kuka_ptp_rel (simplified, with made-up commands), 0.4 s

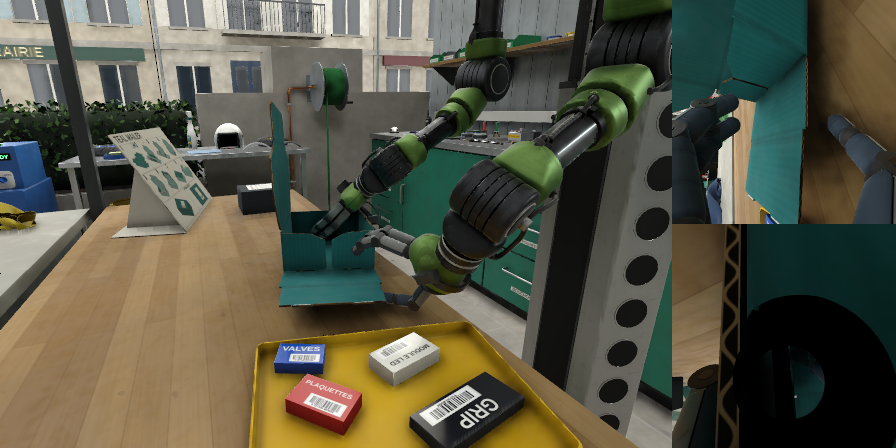R joints -29 -7 71 -60 -63 -11, 489 -131 29, 73 10 -67, 0 99 14, 4, tips 0 -10 143, 12 10 145, -12 10 146. L joints 29 -15 82 31 -72 -79, 399 195 60, 63 -68 -38, -42 12 -90, 79, tips 0 48 146, 12 -48 147, -12 -47 147. Torso joints 808. Base. Camera 491 754 316, -5 -96 -29, -100 5 -2

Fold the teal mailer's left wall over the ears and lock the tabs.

R: PTP_REL {A1 -1.44, A2 0.84, A3 -1.48, A4 -1.67, A5 -2.33, A6 0.46}
R: GRIP(0.4)
L: PTP_REL {A1 -3.70, A2 2.57, A3 -2.06, A4 0.29, A5 1.36, A6 3.37}
L: GRIP(78.8)
